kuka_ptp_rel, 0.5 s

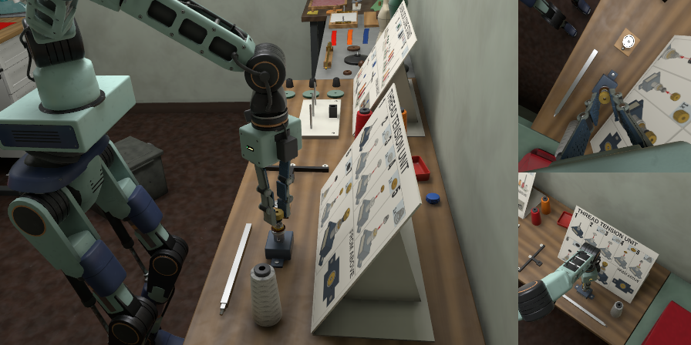R joints 51 55 45 90 -46 55 -133, 543 -201 100, 0 0 -100, 60 80 0, 23. Torso joints 402. Base. Camera 723 -957 654, -23 83 -52, 97 21 -8

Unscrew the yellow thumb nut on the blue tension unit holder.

PTP_REL {A1 -0.04, A2 -0.29, A3 -0.23, A4 0.12, A5 -0.25, A6 -0.12, A7 -0.06}
GRIP(34.1)
